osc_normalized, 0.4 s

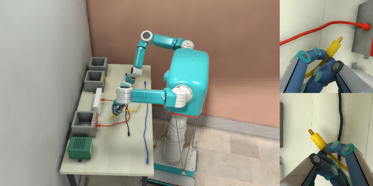R 472 -139 83, 44 -31 -84, -70 47 -54, 0, tips 0 24 80, 8 0 122, 0 -6 96, -8 0 122. L 460 212 86, 24 48 -84, 26 80 53, 0, tips 0 -23 80, 8 0 122, 0 6 96, -8 0 122. Base. Camera 59 1332 1373, 15 -72 -67, -97 -23 3

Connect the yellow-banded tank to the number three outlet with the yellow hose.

[0.216, -0.072, -0.004, 0.010, 0.009, 0.357, 1.00, 0.000, 0.000, 0.000, 0.000, 0.000, 0.000, 0.000, 0.000, 0.000, 0.000, 0.000, 0.000, 0.121, -0.421, 0.002, -0.016, -0.028, -0.430, 1.00, 0.000, 0.000, 0.000, 0.000, 0.000, 0.000, 0.000, 0.000, 0.000, 0.000, 0.000, 0.000, 0.000, 0.000, 0.000]
